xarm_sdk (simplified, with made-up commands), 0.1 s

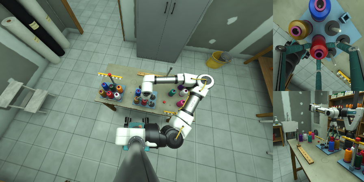R 332 -73 120, -1 -2 -100, 10 -99 2, 48, tips 0 -29 199, 26 15 199, -27 16 199. Base. Camera 77 -5 1031, 36 2 -93, 3 -100 0
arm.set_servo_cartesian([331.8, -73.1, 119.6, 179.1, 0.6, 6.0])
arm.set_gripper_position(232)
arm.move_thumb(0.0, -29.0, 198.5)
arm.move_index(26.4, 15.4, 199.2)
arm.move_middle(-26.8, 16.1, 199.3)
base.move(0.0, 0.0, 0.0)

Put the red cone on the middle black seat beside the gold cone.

arm.set_servo_cartesian([331.2, -73.2, 107.2, 179.1, 0.5, 6.0])
arm.set_gripper_position(231)
arm.move_thumb(0.0, -30.0, 198.5)
arm.move_index(27.5, 16.0, 199.1)
arm.move_middle(-27.8, 16.7, 199.3)
base.move(0.1, 0.1, 0.0)
